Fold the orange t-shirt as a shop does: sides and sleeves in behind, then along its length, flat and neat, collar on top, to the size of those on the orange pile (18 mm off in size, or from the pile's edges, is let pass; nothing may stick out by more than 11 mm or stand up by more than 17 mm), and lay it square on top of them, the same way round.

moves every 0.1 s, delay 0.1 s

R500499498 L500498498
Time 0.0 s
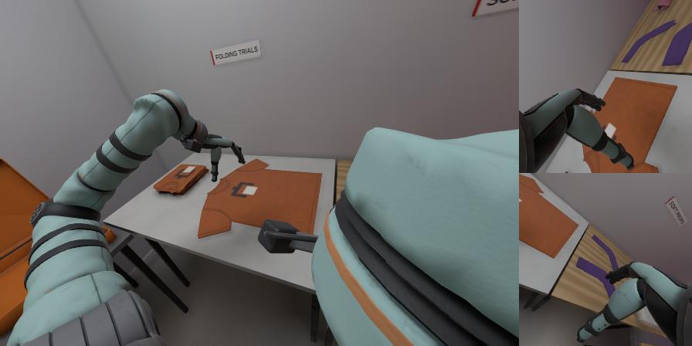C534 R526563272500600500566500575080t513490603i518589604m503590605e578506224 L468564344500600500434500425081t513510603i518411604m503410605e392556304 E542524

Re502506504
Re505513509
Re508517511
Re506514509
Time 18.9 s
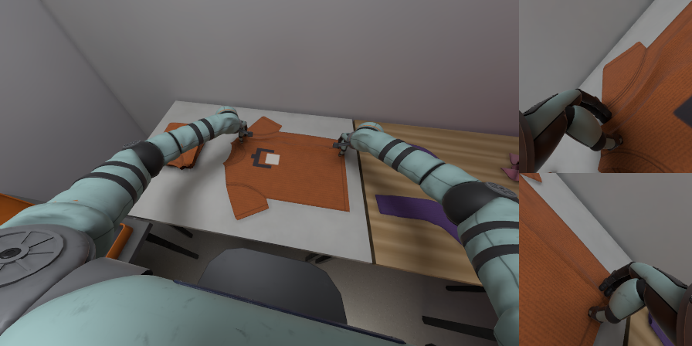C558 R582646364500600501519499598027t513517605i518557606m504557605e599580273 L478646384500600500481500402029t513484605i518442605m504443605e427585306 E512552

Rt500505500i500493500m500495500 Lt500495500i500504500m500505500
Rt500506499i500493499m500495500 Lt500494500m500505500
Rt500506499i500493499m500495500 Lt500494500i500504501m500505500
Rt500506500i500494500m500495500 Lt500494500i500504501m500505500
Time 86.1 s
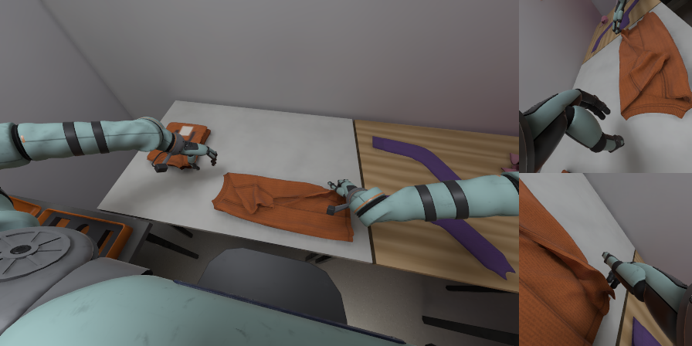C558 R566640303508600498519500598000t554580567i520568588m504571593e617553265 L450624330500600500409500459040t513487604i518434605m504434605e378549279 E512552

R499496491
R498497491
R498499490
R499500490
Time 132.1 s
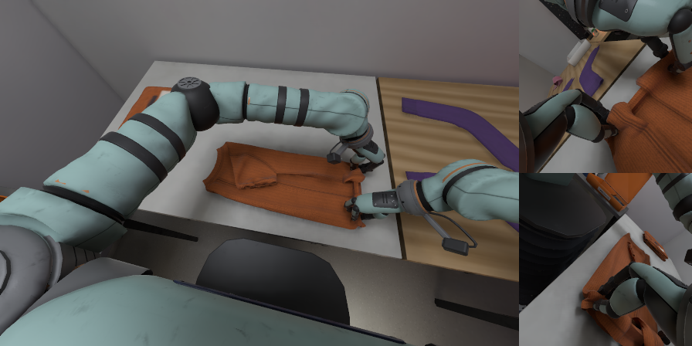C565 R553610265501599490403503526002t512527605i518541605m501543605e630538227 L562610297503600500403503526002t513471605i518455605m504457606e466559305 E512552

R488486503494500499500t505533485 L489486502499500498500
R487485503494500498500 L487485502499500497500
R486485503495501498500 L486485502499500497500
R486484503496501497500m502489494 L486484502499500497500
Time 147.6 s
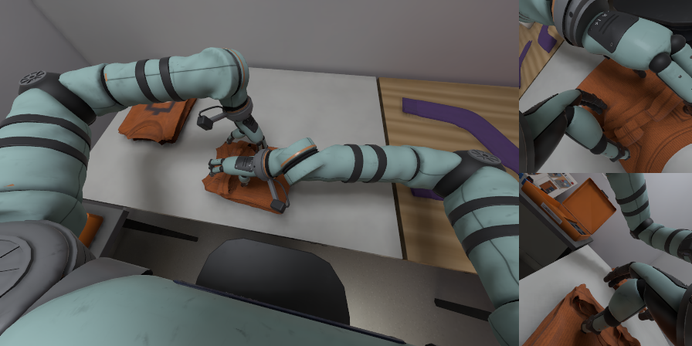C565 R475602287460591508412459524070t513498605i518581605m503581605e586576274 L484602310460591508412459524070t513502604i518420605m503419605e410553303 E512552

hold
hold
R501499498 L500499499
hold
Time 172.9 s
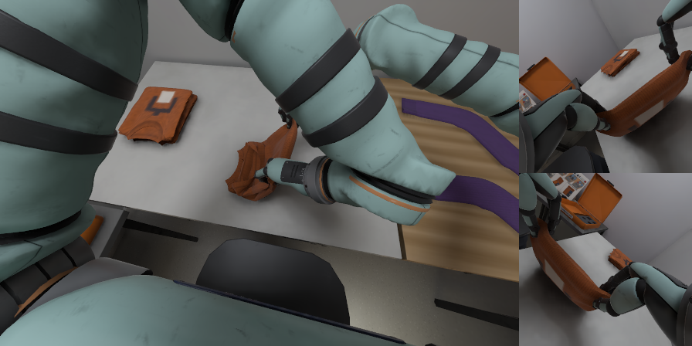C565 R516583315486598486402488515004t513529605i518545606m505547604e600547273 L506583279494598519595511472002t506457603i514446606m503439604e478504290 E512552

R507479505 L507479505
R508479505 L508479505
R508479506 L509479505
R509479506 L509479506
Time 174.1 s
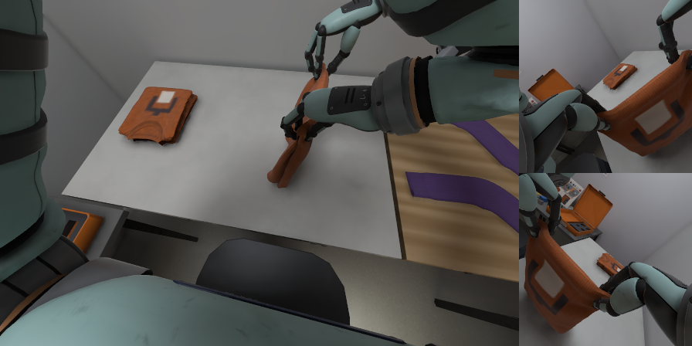C565 R527557324485598485402488515004t513529605i518545606m505547604e599534273 L518557288494598519595511472002t506457603i514446606m503439604e477488276 E512552

R503490503 L502491503
R502492502 L502492502
R501494502 L501494501
Re497504502 L500496500
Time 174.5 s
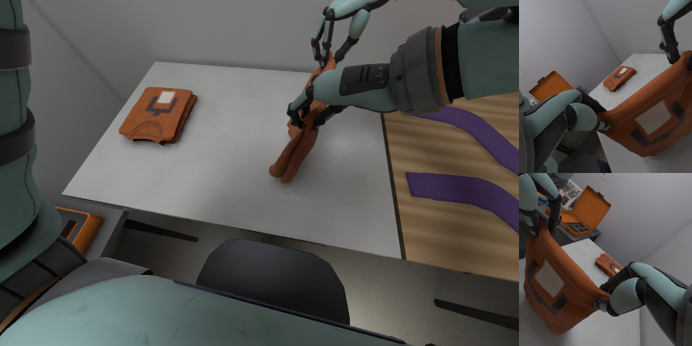C565 R530554326485598485402488515004t513529605i518545606m505547604e598534274 L520554290494598519595511472002t506457603i514446606m503439604e477487274 E512552

R499498500
R499498499
hold
hold
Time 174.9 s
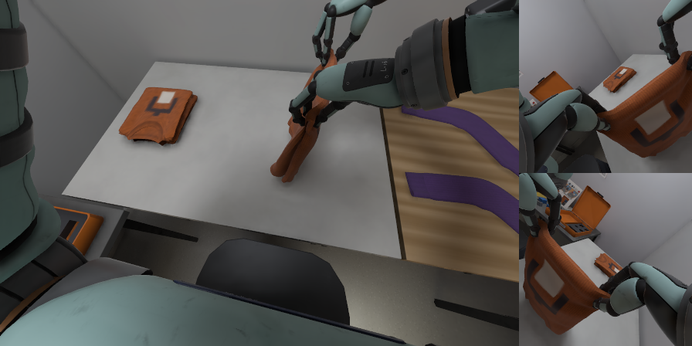C565 R530553326486598486402488515004t513529605i518545606m505547604e597534274 L520553290494598520595511472002t506457603i514446606m503439604e477486273 E512552

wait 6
R498498500500501500500 L498498500500501500500
R499498501500502500500 L497498501500502500500
R499497502500503500500 L495497503500503500500
R499496503500504500500 L492497505500505500500
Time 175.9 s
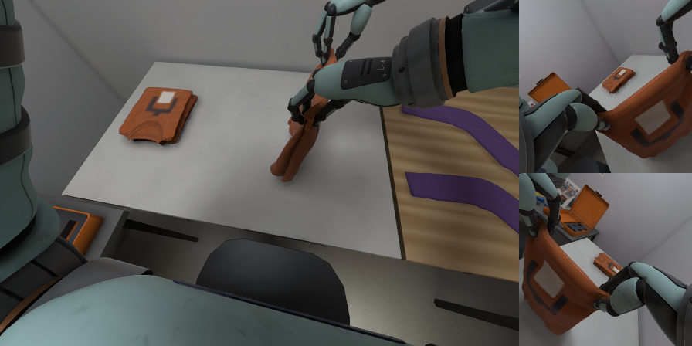C565 R530553327485598486402488517004t513529605i518545606m505547604e598534274 L520553291494598520595511470002t506457603i514446606m503439604e477486273 E512552

R499495505501506500500 L490496507500507500500
R499495506501508500500 L489495509500508499500
R499494506500510500500 L486494511500509499500e481498509
R498494507500512500500 L484494513500511500500
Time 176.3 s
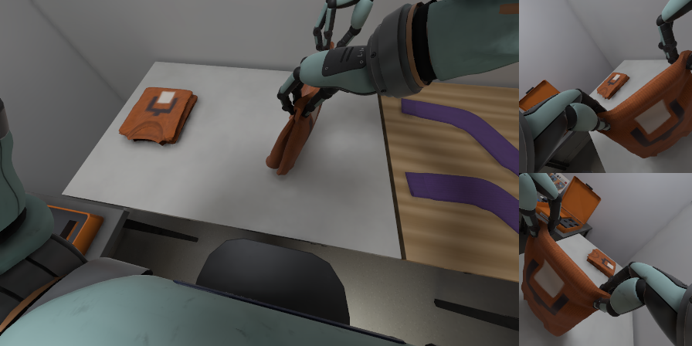C565 R530551330483598488405487527004t512529605i518545606m505547604e598533274 L516552295497598520591511460002t506457603i514446606m503439604e472484275 E512552

R497494507500513500500 L482494514500513501500
R497493506500513500500 L481493514500514500500
R497494504500514500500 L481494514500514500500
R496494502501514500500 L480495513501513500500
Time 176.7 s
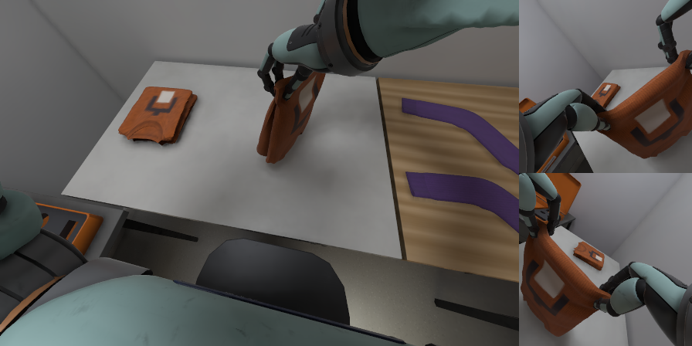C565 R529549333481598491412488546004t511529605i518545606m505547604e599531272 L508549301501598520581510442002t506457603i514446606m503440604e460482278 E512552

R496495501501514500500 L479495513501514500500
R495495500500514500500 L479495513500514500500
R494495499500514500500 L479495513500514500500
R493496498500514500500 L479495513500514500500
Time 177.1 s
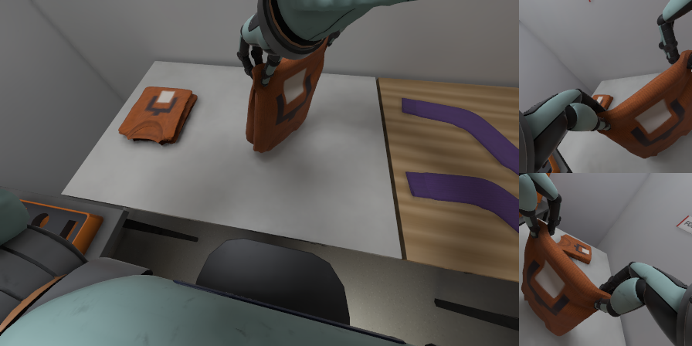C565 R527547334480598495424487564004t511529605i518544606m505548604e601527270 L500548308506598519567511426002t506458603i514446606m503440604e446481280 E512552

R492496497500514500500 L479496513500514500500
R491495497500514500500 L480496512500514500500
R491496496500514500500 L480496512501514500500
R490496495500514500500 L480497513501513500500
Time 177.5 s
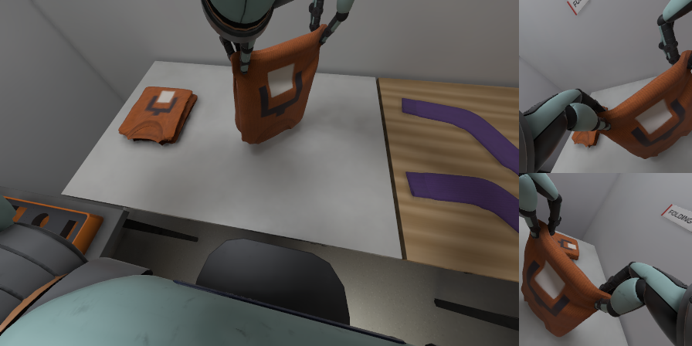C565 R524546333479598500440488579003t510530604i518544606m505548604e602522268 L492546314510598518549511413002t507458603i514446606m503440604e430483280 E512552

R489496494500513500500 L480497512500513500500
R489497493500513499500 L481497511500513500500
R488497492500513499500 L481497511500513500500
R488497491500513500500 L481497510500513500500
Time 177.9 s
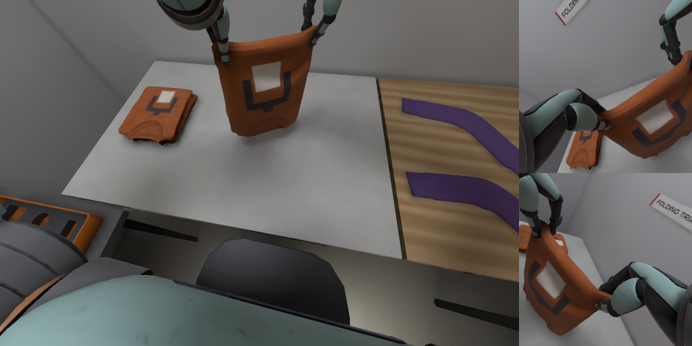C565 R519546331480598504457488590003t509530604i518544606m505548604e600516267 L483546320513598515530511405002t507458603i514446606m503440604e414488279 E512552

R487497490500513500500e488482499 L482497509501513500500
R486497489500513500500 L483496508501513500500
R486497488500513500500 L483496506500513500500
R485497488500513500500 L483497506500513500500
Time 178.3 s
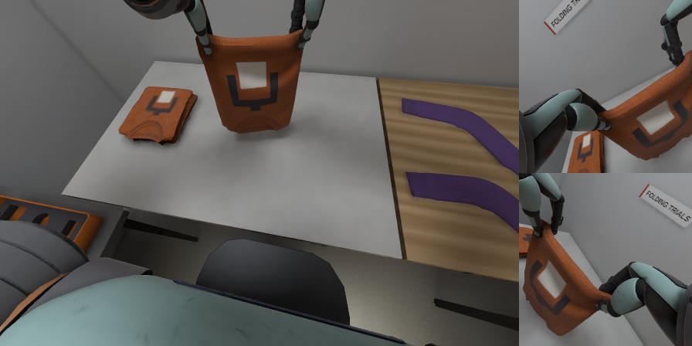C565 R513545327481598508476488596003t508530604i518544606m505548604e595508267 L476545324516598513510511401002t507458603i514445606m503440604e401495276 E512552

R485497488500512500500 L484498505500512500500
R485497487500512500500 L485497504500511500500
R486497487500511500500 L487497503500510500500
R487498488500509500500 L489498503500510500500
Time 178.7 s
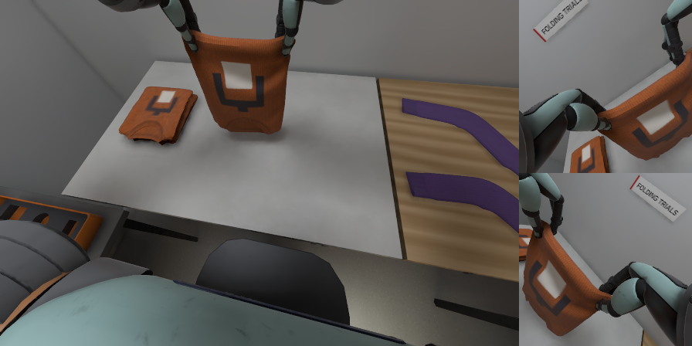C565 R507544323483598511495488599003t508530604i518543606m505548604e587501267 L469545326518598509492511401002t507458603i514445606m503441604e390502271 E512552

R488498489500508500500m499491496 L490498502500508500500
R490498490500507500500 L491497501501507500500
R492498491500506500500 L493497500501506500500
R493498492500505500500 L495498499500505500500
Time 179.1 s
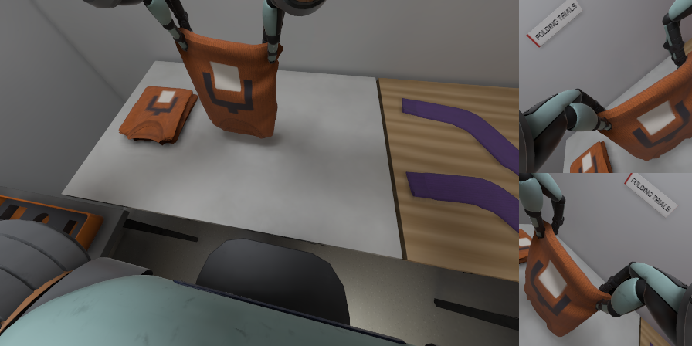C565 R501544319484598513507488599002t507530604i518543606m503548605e579495266 L465545327519598508480512403002t508458603i514445606m503441604e385507268 E512552

R495498493500504500500 L496498499500504500500
R496498495500503500500 L497498499500504501500
R497498496500502500500 L498498499
R499499497 L499498499500501500500
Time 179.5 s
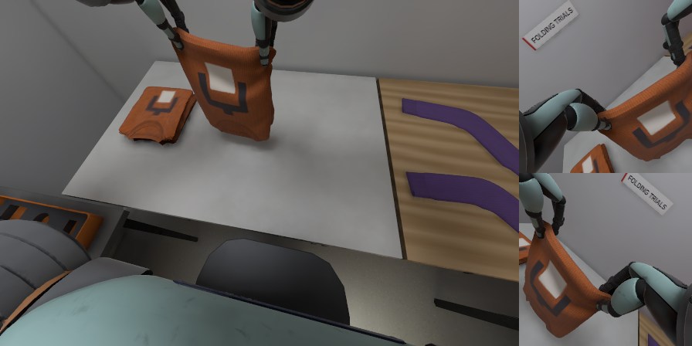C565 R499544317485598514513488598002t507530604i518543606m503548605e574492265 L463545328519598506474511404002t508458603i514445606m503441604e383509266 E512552

hold
R501498498
hold
hold
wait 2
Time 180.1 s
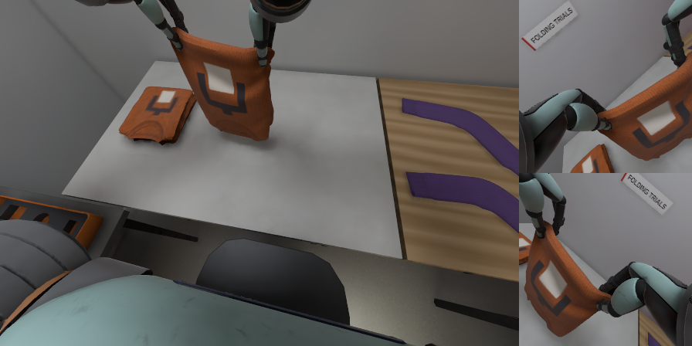C565 R498544316485598514513488598002t507530604i518543606m503548605e573492265 L462545328519598506473511404002t508458603i514445606m503441604e383510266 E512552

hold
B500502501
B501510505
B501523511
B502535517
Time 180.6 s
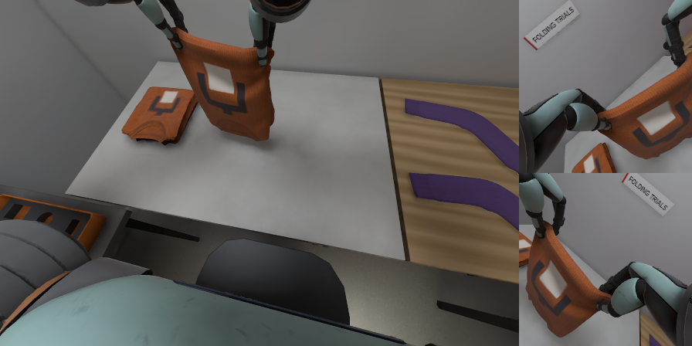C565 R498544316484598514513488598002t507530604i518543606m503548605e572492265 L462544328519598506473511404002t508458603i514445606m503441604e382510266 E512552

B502546523
B502554527
L496499499 B502559529
B502561530
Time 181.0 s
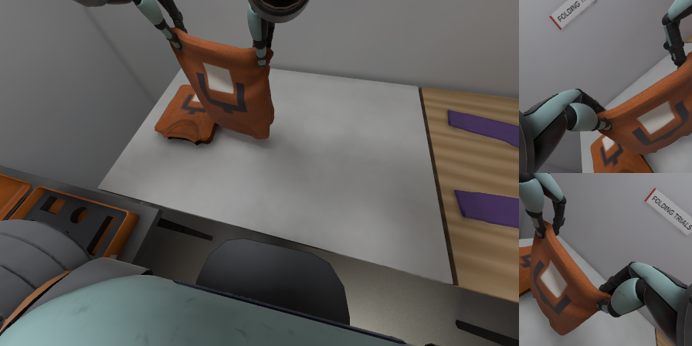C565 R498544316485598514513488598002t507530604i518543606m503548605e576492263 L462545328520598506473511404002t508458603i514445606m503441604e386510266 E512552

B502560529
B502555527
B502547523
B502537518
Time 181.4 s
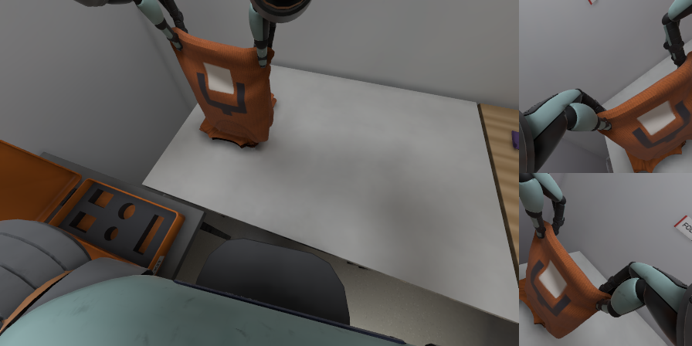C565 R499544316486598514513488598003t508530604i518543606m503548605e577492263 L463545327520598506473511404002t508458603i514445606m503441604e387510266 E512552

B501525513
B501511506
hold
hold
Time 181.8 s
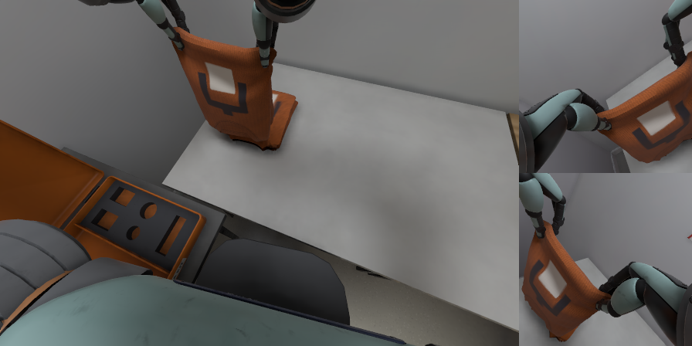C565 R499544316485598514513488598003t508530604i518543606m503548605e576492265 L463545327520598506473511404002t507458603i514445606m503441604e385509266 E512552

hold
R497499499500500499500
hold
hold
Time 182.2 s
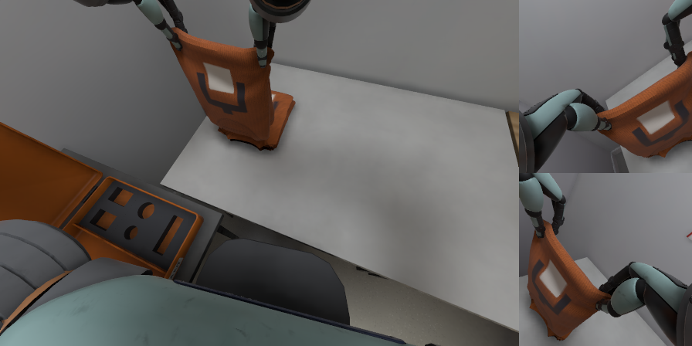C565 R498544316486598514513488598003t508530604i518543606m503548605e572492265 L462545328520598506473511404002t507458603i514445606m503441604e382510266 E512552

R502498498
hold
hold
hold
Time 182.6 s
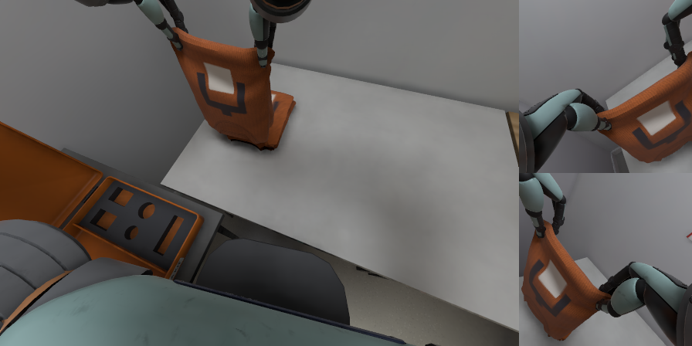C565 R498544316486598514513488598003t508530604i518543606m503548605e573492265 L462545328519598506473511404002t507458603i514445606m503441604e382510266 E512552

hold
hold
hold
hold
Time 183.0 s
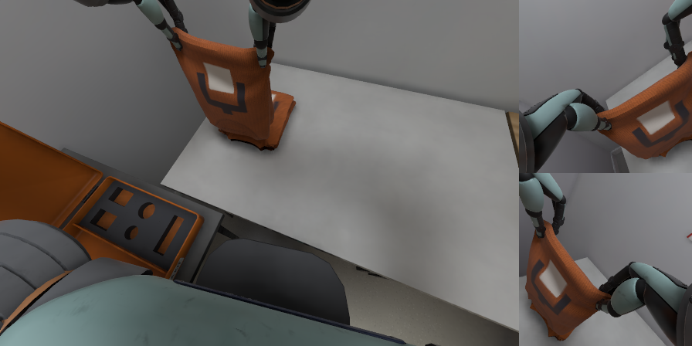C565 R498544316486598514513488598003t508530604i518543606m503548605e573492265 L462545328520598506473511404002t507458603i514445606m503441604e383510266 E512552

hold
hold
hold
hold
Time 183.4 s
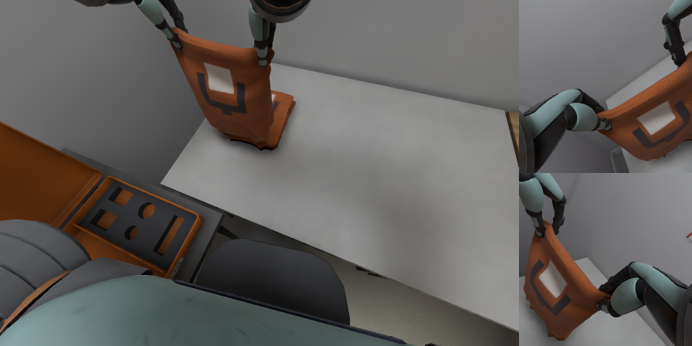C565 R498544316486598514513488598003t508530604i518543606m503548605e573492265 L462545328519598506473511404002t507458603i514445606m503441604e382510266 E512552

hold
hold
hold
hold
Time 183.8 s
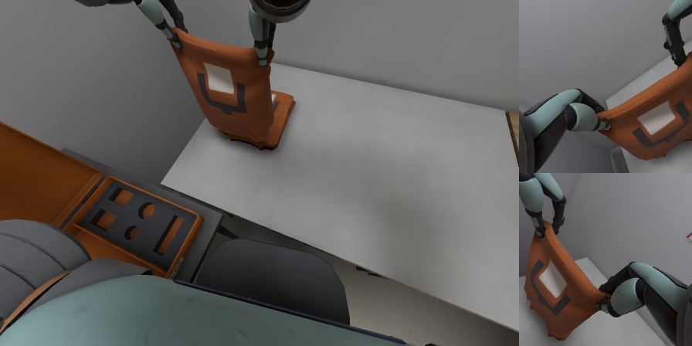C565 R498544316486598514513488598003t508530604i518543606m503548605e573492265 L462545328519598506473511404002t507458603i514445606m503441604e382510266 E512552

hold
R501500496 L501499496
R502501494499500501500 L501501494499500501500
R503503492498500501500 L502503492498500501500
R504506492497500501500 L504505492497500501500
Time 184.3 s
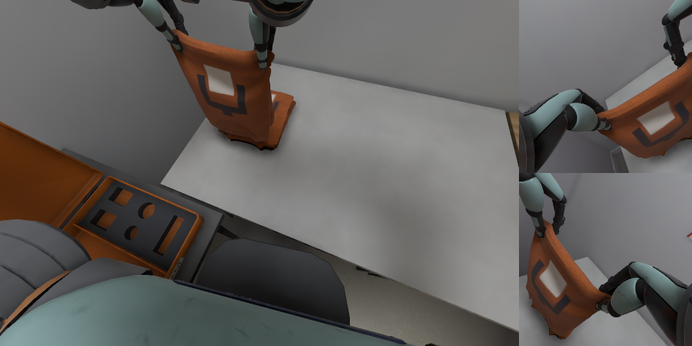C565 R498545315485598513513489598003t508530604i518543606m503548605e573491265 L462545327519598505473510404002t507458603i514445606m503441604e382510265 E512552

R505509497 L505509497
R506512504498500501500 L506512504498500501500
R507514508498500501500 L506513509498500501500
R507513511 L506513511498500501500
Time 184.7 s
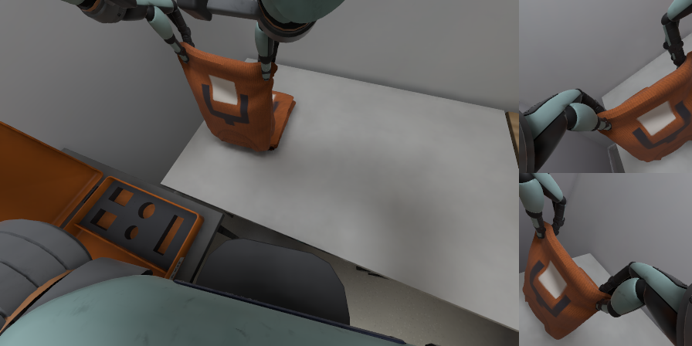C565 R500550315484598510513492599003t508530604i518543606m503548605e575494267 L464550326518598502473507404002t507458603i514445606m503441604e384509268 E512552

R507512511499500500500 L506512511
R507512511498500501500 L506511511
R506511511 L506510512499500500500
R507510512499500501500 L506511512
